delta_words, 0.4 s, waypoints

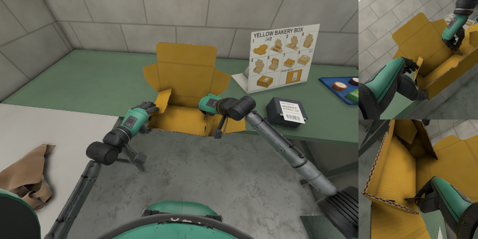R 119 456 394, 15 90 41, -82 -12 56, 0, tips 11 41 122, 17 51 125, 6 45 62, -10 43 56, -22 42 51. L -112 418 325, 27 77 58, -32 64 -70, 77, tips 15 -2 125, 20 -94 125, 4 -94 125, -13 -93 121, -28 -96 106. Base. Head 4 46. Camera 504, -1 79 61, 100 1 0

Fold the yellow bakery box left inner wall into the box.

R right 1 down 12 near 1 tipnear 1t513536478i509461471m500500501r500500500l500500500 L right 5 down 1 away 5 cw 1 close 23t500503500i501515500m500516500r500515500l501515503 E499500
